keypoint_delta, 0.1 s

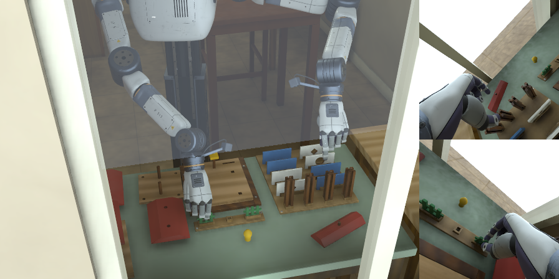R -55 1026 1082, -1 100 0, 17 0 -98, 0, tips 17 37 125, 18 55 124, 6 43 71, -10 40 63, -21 39 58. L 291 866 1166, 0 100 0, 6 0 100, 32, tips 15 -14 124, 15 -79 125, 6 -44 75, -10 -40 66, -21 -39 59. Base. Camera 1066, -2 57 82, 100 4 0

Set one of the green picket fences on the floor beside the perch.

R500494500t500503500i500497499m500500500r500500500l500500500 L500500500500500504500500495t499501500m500500500r500500500l500500500 B500500500
